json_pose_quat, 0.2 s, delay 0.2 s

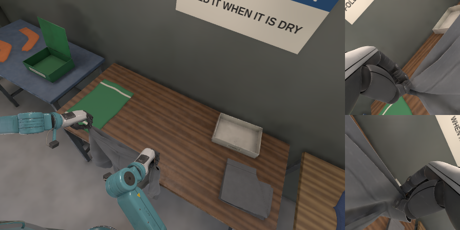R 509 -163 438, 23 -23 -95, 97 14 20, 0, tips 17 45 122, 22 58 126, 3 55 124. L 508 166 440, 20 -6 -98, -95 25 -21, 0, tips 13 -48 121, 21 -49 123, 6 -57 126. Base. Camera 277 -299 1166, 54 20 -81, 47 -88 10
{"right": {"position": [0.509, -0.163, 0.438], "rotation": [0.165, 0.655, 0.737, -0.010], "gripper": 0.000, "thumb": [0.017, 0.045, 0.122], "index": [0.022, 0.058, 0.126], "middle": [0.003, 0.055, 0.124]}, "left": {"position": [0.508, 0.166, 0.440], "rotation": [0.063, -0.607, 0.787, -0.086], "gripper": 0.000, "thumb": [0.013, -0.048, 0.121], "index": [0.021, -0.049, 0.123], "middle": [0.006, -0.057, 0.126]}, "base": [0.000, 0.000, 0.000]}

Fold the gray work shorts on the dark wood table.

{"right": {"position": [0.509, -0.164, 0.394], "rotation": [0.164, 0.655, 0.737, -0.010], "thumb": [0.020, 0.076, 0.104], "index": [0.019, 0.032, 0.112], "middle": [0.005, 0.044, 0.119]}, "left": {"position": [0.508, 0.167, 0.395], "rotation": [0.063, -0.607, 0.788, -0.082], "thumb": [0.020, -0.076, 0.104], "index": [0.020, -0.032, 0.113], "middle": [0.005, -0.042, 0.118]}}
